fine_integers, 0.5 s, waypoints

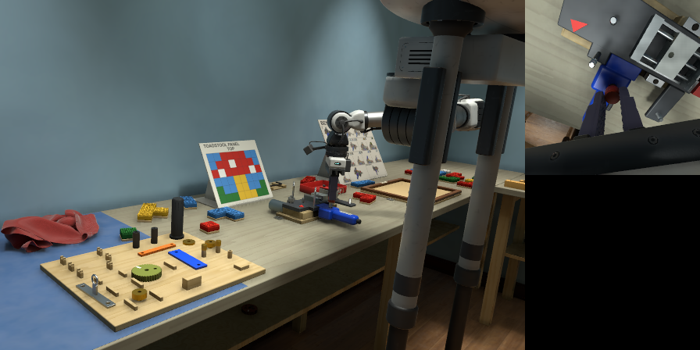R 527 -118 83, -1 0 -100, 70 -71 0, 20. Base. Camera -254 925 397, 71 -68 -20, -68 -73 7
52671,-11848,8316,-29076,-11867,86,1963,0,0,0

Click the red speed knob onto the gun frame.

52682,-11841,6962,-29045,-11848,-26,0,2,1,1
